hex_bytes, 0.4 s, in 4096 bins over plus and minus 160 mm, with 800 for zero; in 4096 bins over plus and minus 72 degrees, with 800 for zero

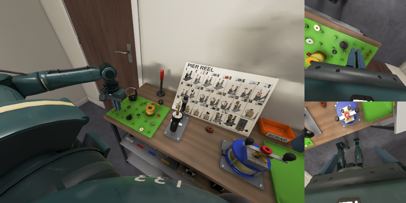R 296 166 52, 0 100 0, 80 0 -60, 110. L -187 395 415, 0 100 -1, -93 0 36, 5. Base. Head 37 40. Camera 482, 0 64 77, 100 0 0

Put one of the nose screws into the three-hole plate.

80080080080080080000081568F4E580780F841FF6800800800800800
